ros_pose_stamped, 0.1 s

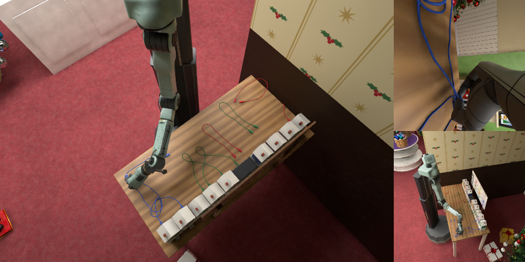R 515 -267 28, -32 -59 -74, 88 -47 0, 0, tips 22 41 129, 24 68 131, 8 52 81, -13 49 72. Base. Camera 823 172 1485, -38 -3 -92, 1 100 -4
pose: {position: {x: 0.5147, y: -0.2670, z: 0.0279}, orientation: {x: 0.801, y: 0.479, z: -0.308, w: 0.184}}
gripper: {position: 0.0000}
thumb: {thumb_x: 0.0219, thumb_y: 0.0412, thumb_z: 0.1285}
index: {index_x: 0.0244, index_y: 0.0679, index_z: 0.1313}
middle: {middle_x: 0.0084, middle_y: 0.0524, middle_z: 0.0807}
ring: {ring_x: -0.0133, ring_y: 0.0488, ring_z: 0.0725}
base: {forward: 0.0000, left: 0.0000, turn_left: 0.000}

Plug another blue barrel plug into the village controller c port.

pose: {position: {x: 0.5118, y: -0.2513, z: 0.0530}, orientation: {x: 0.784, y: 0.509, z: -0.315, w: 0.162}}
gripper: {position: 0.0006}
thumb: {thumb_x: 0.0250, thumb_y: 0.0592, thumb_z: 0.1195}
index: {index_x: 0.0283, index_y: 0.0508, index_z: 0.1204}
middle: {middle_x: 0.0084, middle_y: 0.0524, middle_z: 0.0777}
ring: {ring_x: -0.0133, ring_y: 0.0499, ring_z: 0.0699}
base: {forward: 0.0002, left: 0.0000, turn_left: 0.000}
